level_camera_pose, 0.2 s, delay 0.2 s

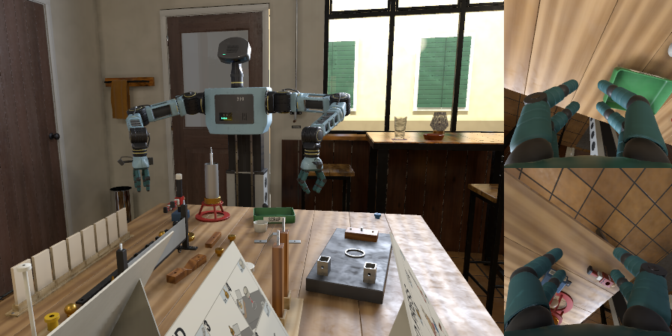R -479 379 1647, 0 100 0, -39 0 92, 69, tips 19 -43 131, 19 43 131, -19 43 131, -19 -43 131. L 237 378 1553, 0 100 0, -98 0 -21, 26, tips 18 21 131, 19 -21 131, -19 -20 131, -19 21 131. Base. Camera 514, 0 18 98, 100 1 0
R380595662500600500461500592069t500500500i500500500m500500500r500500500 L559594638500600500402500479026t500500500i500500500m500500500r500500500 B500500500

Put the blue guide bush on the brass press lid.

R381595661500600500461500592070 L560595637500600500402500479026 B551523586
